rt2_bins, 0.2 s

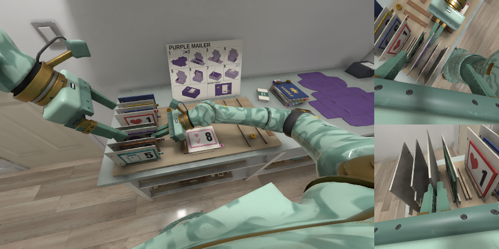R 451 -8 107, 19 89 -41, 98 -19 4, 5. L 416 68 266, 8 -46 -88, -99 -17 0, 110. Base. Head -21 51. Camera 155 -27 505, 58 -22 -78, -36 -93 0

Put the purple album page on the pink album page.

0 124 106 153 128 128 128 255 128 128 128 128 128 128 0 128 128 128 128 128
